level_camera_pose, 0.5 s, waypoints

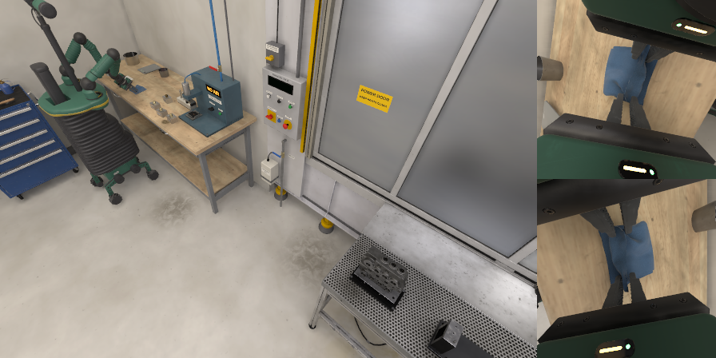R -1338 1311 2500, 30 83 47, 51 -56 65, 16. L -1412 1297 2562, 43 82 37, -51 56 -65, 16. Base. Camera 1442, -1 72 69, 100 1 0
R166828875530583547551444565016 L147824891543582537449556435016 B500500500

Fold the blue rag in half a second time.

R159826866529585545553447566016 L140822882541584535447553434016
